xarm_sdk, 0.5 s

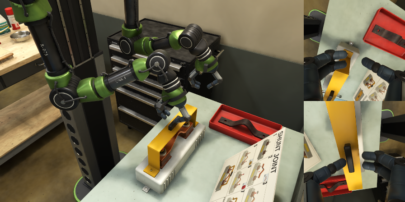R 417 -17 1068, -7 0 -100, -100 3 7, 30, tips 0 -24 130, 12 23 131, -12 22 130. L 429 218 1081, 0 0 -100, 94 34 0, 28, tips 0 23 129, 12 -22 131, -12 -22 131. Base. Camera 755 -584 1683, -47 63 -62, 81 58 -2
right.set_servo_cartesian([416.7, -17.5, 1068.5, 176.1, 0.1, -91.6])
right.set_gripper_position(201)
right.move_thumb(0.0, -24.4, 129.6)
right.move_index(11.5, 22.6, 130.5)
right.move_middle(-11.5, 22.5, 130.4)
left.set_servo_cartesian([429.4, 218.1, 1081.3, 179.9, 0.0, 110.0])
left.set_gripper_position(186)
left.move_thumb(0.0, 22.8, 129.3)
left.move_index(11.5, -21.9, 130.6)
left.move_middle(-11.5, -22.0, 130.9)
base.move(0.0, 0.0, 0.0)

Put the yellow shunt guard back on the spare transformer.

right.set_servo_cartesian([358.1, -76.0, 1115.2, 179.7, 0.2, -103.7])
right.set_gripper_position(199)
right.move_thumb(0.0, -24.3, 129.6)
right.move_index(11.5, 22.5, 130.4)
right.move_middle(-11.5, 22.6, 130.3)
left.set_servo_cartesian([428.7, 217.7, 1081.6, 179.8, 0.0, 110.0])
left.move_thumb(0.0, 22.6, 128.6)
left.move_index(11.5, -22.0, 130.5)
left.move_middle(-11.5, -22.2, 130.8)
base.move(0.1, 0.1, 0.0)
